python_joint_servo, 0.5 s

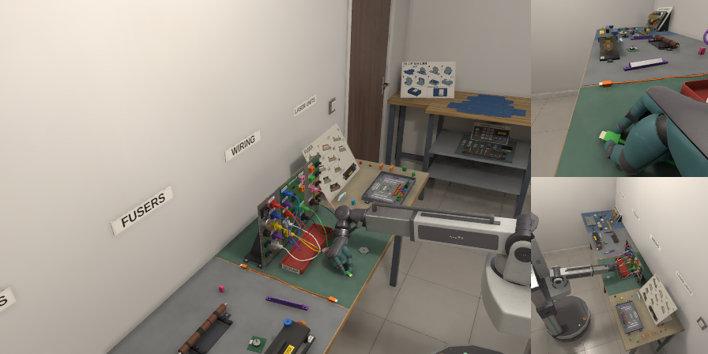R joints 10 82 153 50 -96 -51, 619 64 864, -52 38 -77, 59 81 0, 0, tips 18 34 121, 16 59 122, 7 33 80, -8 30 73, -16 30 64. Torso joints 601. Base. Camera 398 1299 1964, 35 -81 -47, -93 -37 -6
arm.servo_j([0.175, 1.424, 0.153, 0.879, -1.674, -0.894])
arm.gripper.move(0.000)
arm.move_thumb(0.018, 0.034, 0.121)
arm.move_index(0.016, 0.059, 0.122)
arm.move_middle(0.007, 0.033, 0.080)
arm.move_ring(-0.008, 0.030, 0.073)
arm.move_little(-0.016, 0.030, 0.064)
torso.move(0.601)
base.move(0.000, 0.000, 0.000)

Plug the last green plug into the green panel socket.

arm.servo_j([0.183, 1.478, 0.155, 0.883, -1.714, -0.856])
arm.move_thumb(0.018, 0.040, 0.120)
arm.move_index(0.017, 0.055, 0.121)
arm.move_middle(0.007, 0.032, 0.074)
arm.move_ring(-0.008, 0.028, 0.066)
arm.move_little(-0.016, 0.031, 0.059)
